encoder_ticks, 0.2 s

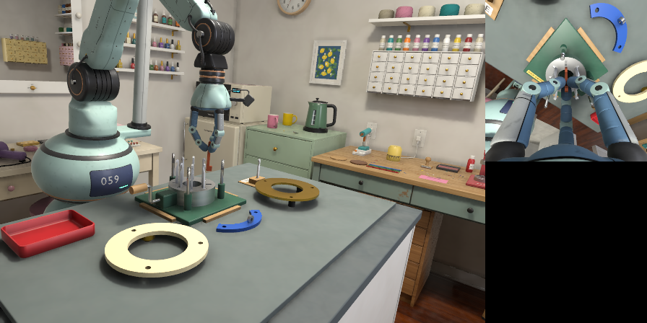R joints -3 20 103 0 51 78, 479 27 161, 1 0 -100, 26 -97 0, 4, tips 0 -10 146, 9 5 147, -8 5 146. Torso joints 310. Base. Camera 1036 -553 334, -59 76 -25, 78 63 7
2011,2280,3222,2045,2623,2938,4,0,-10,146,9,5,147,-8,5,146,310,0,0,2048

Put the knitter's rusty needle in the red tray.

2011,2255,3199,2046,2673,2939,0,0,-7,146,4,3,144,-4,3,144,310,0,0,2048
